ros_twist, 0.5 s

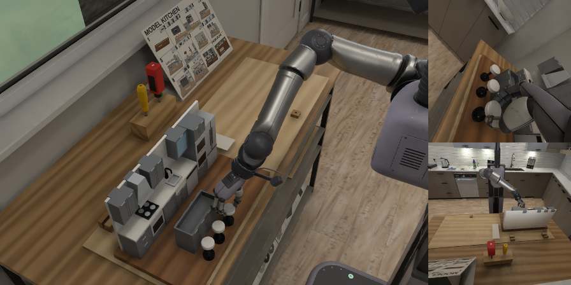R 421 234 104, 2 -3 -100, 50 87 -1, 26, tips 13 19 104, 20 57 105, 5 58 105, -8 36 46. Base. Camera 103 826 993, 37 -62 -69, -88 -48 -4

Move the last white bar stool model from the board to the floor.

twist: {linear: {x: 0.005, y: -0.001, z: -0.003}, angular: {x: 0.00, y: 0.00, z: 0.00}}
gripper: {position: 0.011}
thumb: {thumb_x: 0.000, thumb_y: 0.000, thumb_z: 0.000}
index: {index_x: 0.000, index_y: 0.000, index_z: 0.000}
middle: {middle_x: 0.000, middle_y: 0.000, middle_z: 0.000}
ring: {ring_x: 0.000, ring_y: 0.000, ring_z: 0.000}
cmd_vel: {linear: {x: 0.000, y: 0.000}, angular: {z: 0.000}}
